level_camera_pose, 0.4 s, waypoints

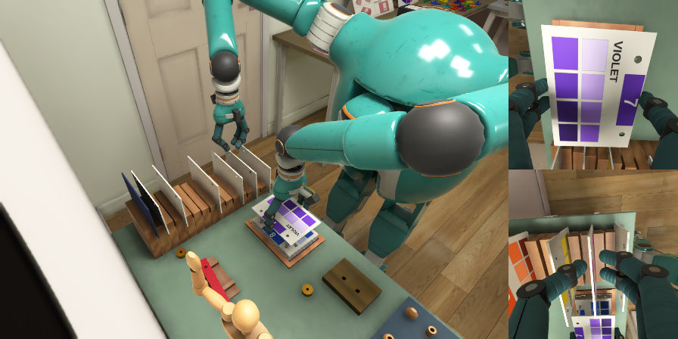R -74 562 713, 0 100 0, 79 0 62, 14, tips 0 -16 145, 12 15 146, -12 15 146. L 77 632 508, 1 100 -1, -77 0 -63, 101, tips 0 62 146, 12 -56 147, -12 -57 147. Base. Camera 1472, -1 68 73, 100 1 0
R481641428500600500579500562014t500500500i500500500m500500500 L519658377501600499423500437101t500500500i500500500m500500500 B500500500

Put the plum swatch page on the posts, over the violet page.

R481642428500600500579500562014i500501500 L519659377500600499423499437086t500495501i500505501m500503501
